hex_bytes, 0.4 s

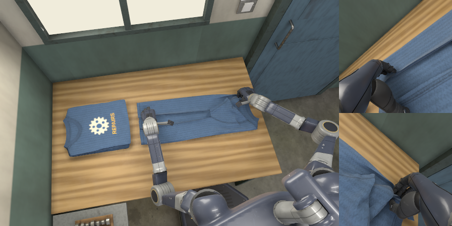R 438 1298 637, -1 100 5, -18 -5 98, 16, tips 16 36 122, 21 66 124, 4 68 124, -12 68 122, -28 70 109. L -76 1299 500, -1 100 2, 17 3 -99, 96, tips 16 9 122, 20 -97 126, 4 -106 125, -13 -107 122, -28 -103 103. Base. Camera 1314, 1 92 39, 100 -2 0

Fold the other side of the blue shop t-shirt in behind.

800800800800800800C2B7EF7C881B7FF80D80C8007F37FE8007D48017FF7D58008008008008008008000778108067FC8117F38028017FD80D800800800800800800800800800
